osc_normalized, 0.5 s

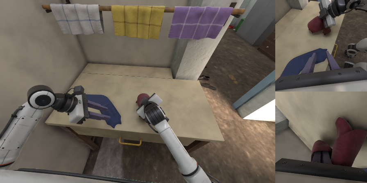R 546 2 820, 77 16 -62, -55 67 -51, 5. L 389 192 878, 28 -50 -82, -87 -49 0, 44. Base. Head 6 49. Camera 148 8 1339, 66 7 -75, 10 -100 0

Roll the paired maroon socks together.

[0.024, 0.007, -0.055, -0.142, 0.114, -0.058, 0.93, 0.000, 0.000, 0.000, 0.000, 0.000, 0.000, 0.32, 0.000, 0.000, 0.000, 0.000, 0.000]
